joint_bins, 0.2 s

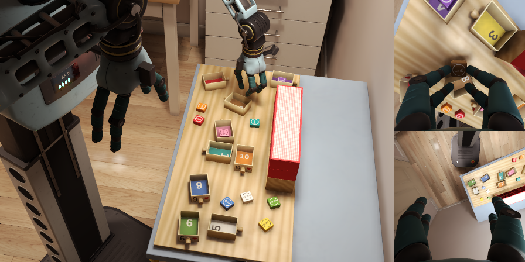R joints 131 38 -92 113 129 -98 -13, 336 -92 1312, 0 0 -100, 0 100 0, 112, tips 19 -66 131, 19 66 131, -19 66 131, -19 -66 131. L joints 72 98 -116 105 -100 44 -21, 280 502 878, 3 -1 -100, 86 -50 3, 25, tips 19 19 131, 19 -22 131, -19 -18 130, -19 18 130. Torso joints 831. Base. Camera 718 -492 1873, -36 56 -74, 85 53 -1

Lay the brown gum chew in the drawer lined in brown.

128 128 128 128 128 128 128 255 128 128 128 128 128 128 128 128 128 128 128 128 126 132 124 150 99 124 204 24 128 128 128 128 128 128 128 128 128 128 128 128 128 128 128 128
